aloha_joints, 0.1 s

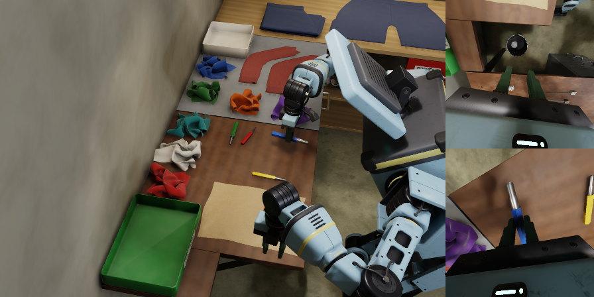R joints 109 54 -78 124 -95 96 -100, 429 -228 68, 0 0 -100, 19 98 0, 19. L joints 139 76 -93 118 -80 101 -57, 418 387 171, 0 1 -100, -98 17 0, 32. Torso joints 354. Base. Camera 399 1349 1387, 13 -74 -67, -98 -20 3
[2.426, 1.334, -1.627, 2.063, -1.391, 1.758, -1.002, 0.29, 1.903, 0.937, -1.360, 2.161, -1.652, 1.674, -1.743, 0.17, 0.354, 0.000, 0.000, 0.000]

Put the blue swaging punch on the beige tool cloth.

[2.425, 1.335, -1.627, 2.062, -1.391, 1.757, -1.003, 0.29, 1.923, 0.862, -1.344, 2.153, -1.631, 1.702, -1.529, 0.13, 0.354, 0.000, 0.000, 0.000]
